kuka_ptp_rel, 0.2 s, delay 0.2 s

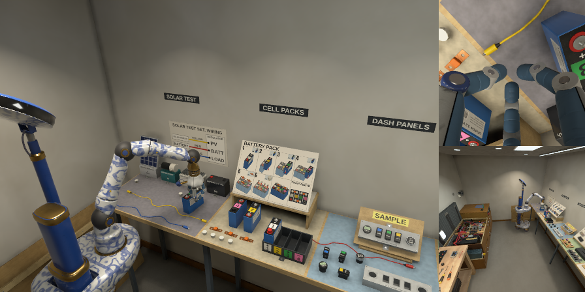R joints 11 26 -36 90 16 69 -73, 434 -287 139, -1 0 -100, 92 39 0, 14, tips 0 -15 146, 13 8 146, -13 7 147. Torso joints 503. Base. Camera -690 -1102 1114, 78 45 -44, 48 -88 -6

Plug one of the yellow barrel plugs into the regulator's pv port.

PTP_REL {A1 -0.62, A2 1.12, A3 -0.96, A4 2.01, A5 1.38, A6 -2.56, A7 5.76}
GRIP(15.4)
